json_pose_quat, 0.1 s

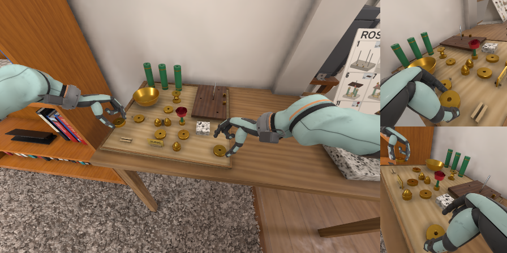R 548 -90 49, -17 47 -87, 94 35 0, 37, tips 13 5 105, 13 74 106, 5 37 63. L 635 229 55, -25 -43 -87, -86 51 -1, 20, tips 13 -15 104, 13 -59 105, 6 -37 57. Base. Head 0 21. Camera 317 1 371, 68 0 -74, 0 -100 0
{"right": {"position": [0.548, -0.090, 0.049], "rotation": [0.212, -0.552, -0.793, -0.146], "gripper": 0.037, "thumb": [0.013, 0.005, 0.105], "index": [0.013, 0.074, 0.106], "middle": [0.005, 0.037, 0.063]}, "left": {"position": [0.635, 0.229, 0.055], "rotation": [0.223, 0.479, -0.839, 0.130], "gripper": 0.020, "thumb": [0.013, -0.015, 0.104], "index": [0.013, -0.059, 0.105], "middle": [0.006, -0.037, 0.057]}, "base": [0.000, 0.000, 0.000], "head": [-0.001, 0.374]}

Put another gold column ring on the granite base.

{"right": {"position": [0.549, -0.091, 0.049], "thumb": [0.013, 0.004, 0.105], "index": [0.013, 0.074, 0.105], "middle": [0.005, 0.036, 0.063]}, "left": {"position": [0.638, 0.200, 0.093], "rotation": [0.225, 0.468, -0.845, 0.127], "gripper": 0.005, "thumb": [0.013, -0.022, 0.103], "index": [0.013, -0.052, 0.104], "middle": [0.006, -0.037, 0.055]}}
